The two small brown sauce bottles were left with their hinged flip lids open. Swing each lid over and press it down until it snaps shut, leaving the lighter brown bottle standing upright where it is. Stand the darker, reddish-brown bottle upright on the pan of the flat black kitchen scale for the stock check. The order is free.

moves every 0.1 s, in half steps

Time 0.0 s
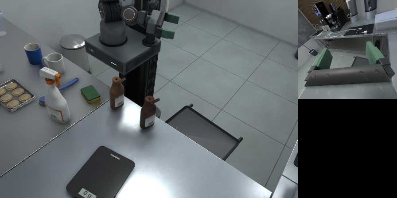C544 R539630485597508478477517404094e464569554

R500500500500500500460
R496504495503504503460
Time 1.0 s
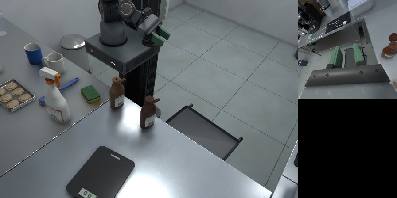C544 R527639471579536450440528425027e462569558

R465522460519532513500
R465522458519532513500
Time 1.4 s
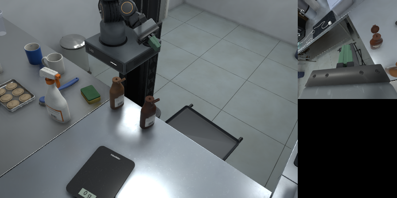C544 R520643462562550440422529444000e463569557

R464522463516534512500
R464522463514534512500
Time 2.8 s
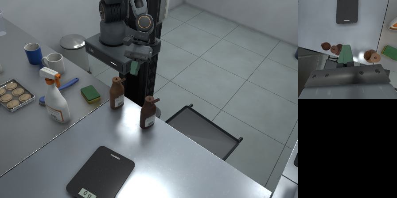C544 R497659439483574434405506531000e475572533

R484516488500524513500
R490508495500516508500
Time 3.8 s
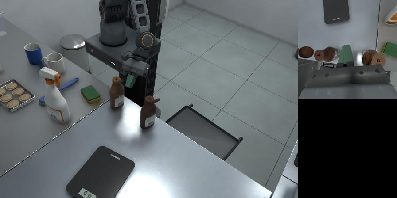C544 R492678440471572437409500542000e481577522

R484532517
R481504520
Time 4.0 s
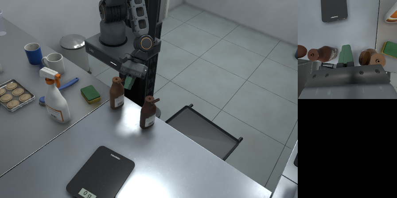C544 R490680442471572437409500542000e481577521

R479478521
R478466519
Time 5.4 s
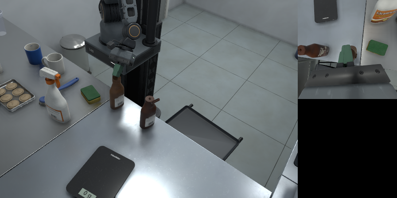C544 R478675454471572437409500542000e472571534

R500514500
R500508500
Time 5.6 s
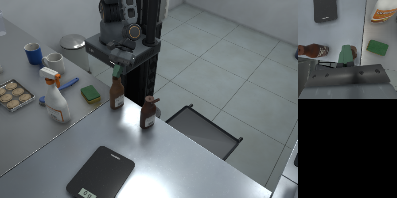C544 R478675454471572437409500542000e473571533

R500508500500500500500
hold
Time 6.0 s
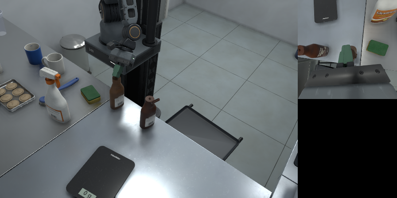C544 R478675454470572437410500543000e473571533

R526470476497514503500
R548458457495518504500
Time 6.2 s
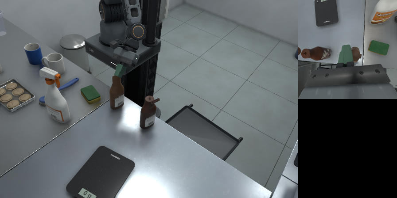C544 R481671451465570438412500548000e474572533

R563460444495520504500
R574470434497520503500
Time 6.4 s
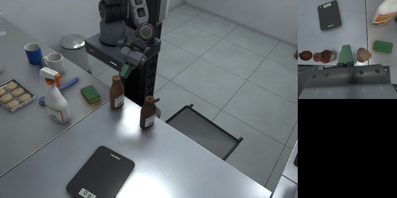C544 R486668446461569439415499553000e477573529

R578478433497518503500
R578482433495516504500
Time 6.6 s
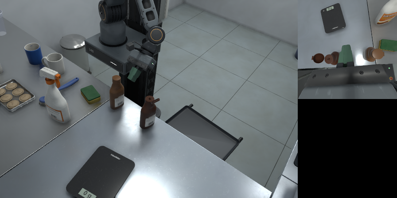C544 R497665437455567441420499560000e483576523

R578488431495516504500
R580492431494516502500
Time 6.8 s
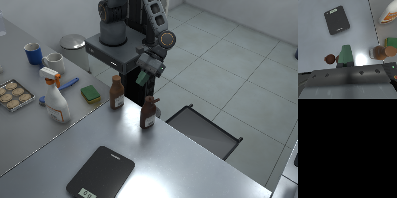C544 R505664430450565443424498565000e489581517

R580496431494516502500
R578496431495516504500
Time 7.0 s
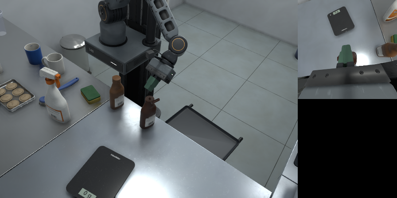C544 R511664424447564444427499568000e495587511

R576500432495518504500
R563504444495516504500
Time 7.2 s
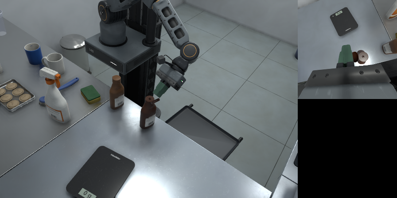C544 R521665415441562448433499574000e501597505

R544504460494514502500
R523500479494508502500
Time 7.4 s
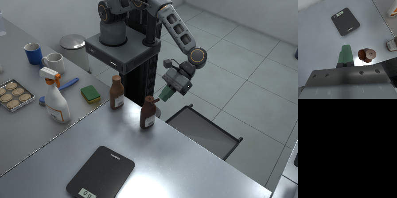C544 R525665412438561450437500578000e506605501

R508500493
R502500499498500501500
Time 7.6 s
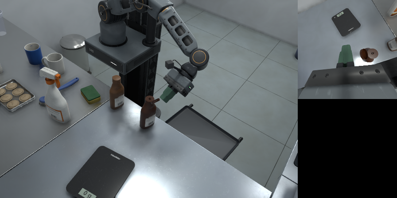C544 R526665412438560450437500578000e507607500

hold
hold
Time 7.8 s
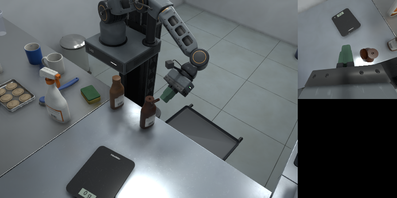C544 R526665412438560450437500578000e507607500

R499518496
R498540492500502500500
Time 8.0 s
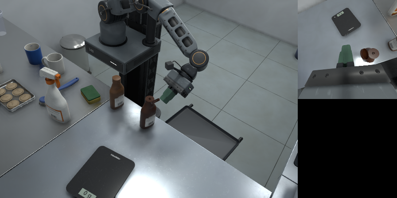C544 R526668411438560450437500578000e507607499

R497556497500504500500
R493558506
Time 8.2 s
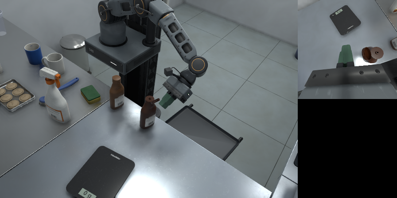C544 R525674411437560451439500579000e508611498

R488546516
R483528522
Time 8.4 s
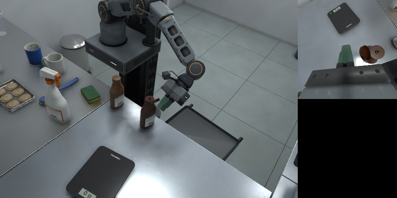C544 R524678413437560451438500579000e508611498

R485502521
R485480519
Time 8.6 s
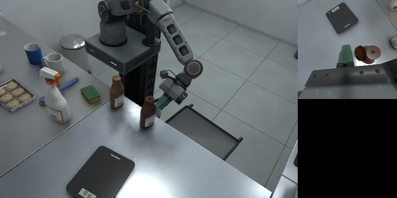C544 R522678415437560451438500579000e507609499

R485470519
R485470519
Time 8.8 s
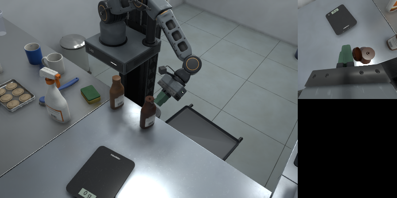C544 R521675416437560451438500579000e506605500

R485474519
R485478519
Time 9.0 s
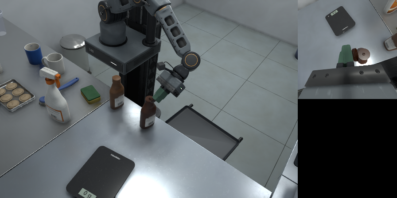C544 R519672419437560450438500579000e505602502

R483484520
R482488522
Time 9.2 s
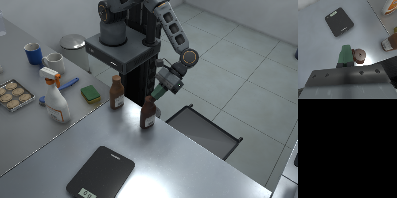C544 R517670421437560450438500579000e503599504

R480496525
R482502524
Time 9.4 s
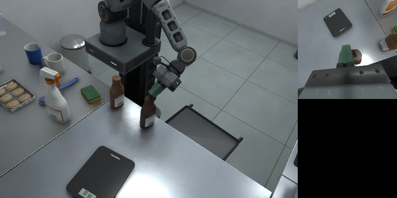C544 R515670424437560451438500579000e502596506

R483512522
R487518519
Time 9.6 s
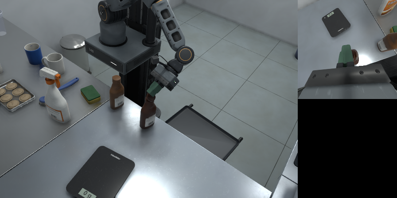C544 R514672426437560451438500579000e501595507

R491518511
R495518506
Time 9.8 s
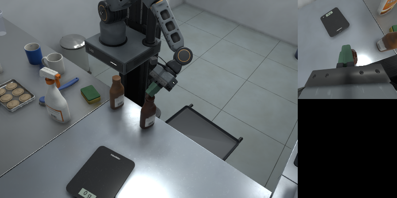C544 R513673427437560451438500579000e501594507

R499518502
R500514500
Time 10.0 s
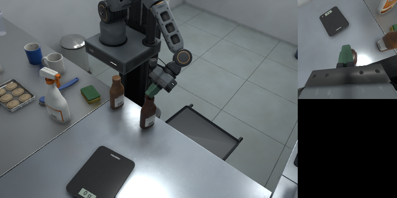C544 R513675427437560451438500579000e501595506

R500508500
hold
hold
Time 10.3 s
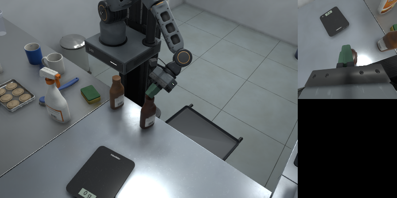C544 R513675427437560450438500579000e501595506

R500498500502500499540
R498490501502500499540
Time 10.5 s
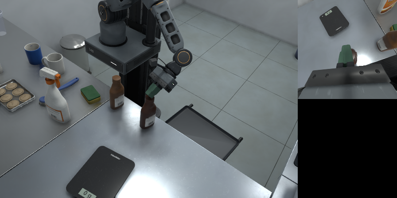C544 R513675427437560451438500579000e501595506

R498486501500500500540
R499490504500502500540
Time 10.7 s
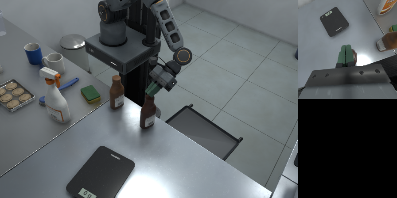C544 R512674427437560451438500579000e501594507

R501496504500500500540
R500498500500500500540
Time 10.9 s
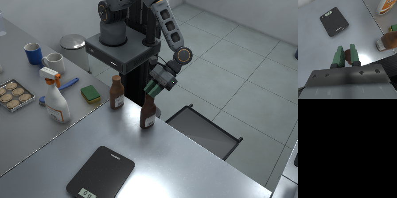C544 R513673428437560451439500579023e501594507

R498498501500500500540
R498500501500500500535
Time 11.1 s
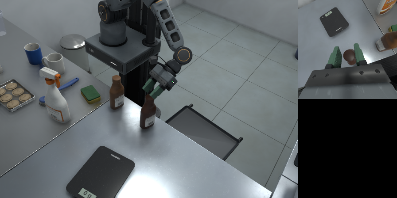C544 R512673428437560451439500579041e501594507

R500500500
hold
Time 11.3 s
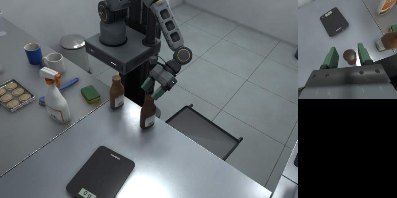C544 R513673428437560451439500579059e501594507

hold
R500504500
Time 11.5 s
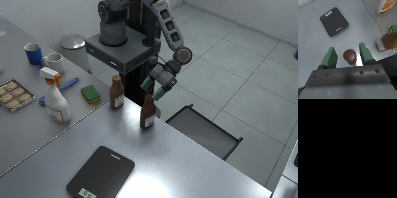C544 R513673428437560451439500579062e501594507

R500526500
R500550500
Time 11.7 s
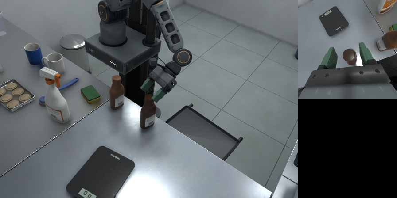C544 R513677428437560451439500579062e501595507

R500570500
R500574500500500500491
